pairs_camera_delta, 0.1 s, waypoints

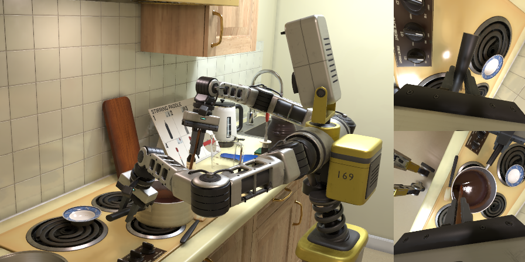R -6 63 1486, -19 98 7, -96 -17 -24, 9. L -209 244 1350, -40 82 41, -75 -55 36, 23. Base. Camera 673, 4 -97 -25

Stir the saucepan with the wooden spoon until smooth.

R: position x=-10 y=+4 z=-18 rotation rx=+2.0 ry=+0.3 rz=+0.6 grip=-9 | L: position x=+0 y=+0 z=+0 rotation rx=+0.7 ry=-1.0 rz=-0.2 grip=-6 | base forward=+0 left=+0 turn_left=+0.0
